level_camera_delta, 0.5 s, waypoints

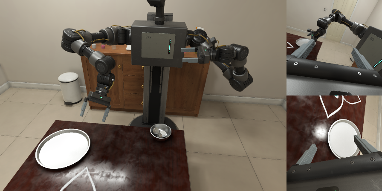R -245 621 746, -28 74 -62, -79 -54 -29, 110. L 219 354 937, -99 7 11, 10 -7 99, 110. Camera 1506, 1 55 84, 100 -2 0

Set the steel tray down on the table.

done
